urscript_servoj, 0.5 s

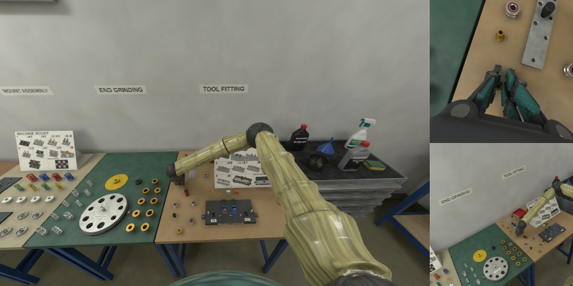R joints 90 19 60 93 -120 -63 103, 815 3 914, 41 -11 -91, -25 -97 0, 12. Torso joints 831. Base. Head -17 36. Camera 134 -26 1696, 78 -24 -58, -29 -96 0
servoj([1.5784, 0.3337, 1.0449, 1.6242, -2.0930, -1.0931, 1.7957])
rq_move(229)
set_torso([0.831])
set_base([0.000, 0.000, 0.0000])
set_head([-0.2988, 0.6206])

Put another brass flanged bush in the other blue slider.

servoj([1.5943, 0.3379, 1.0465, 1.6375, -2.0815, -1.0998, 1.7945])
rq_move(255)
set_base([0.000, 0.000, 0.0001])
set_head([-0.2963, 0.6205])
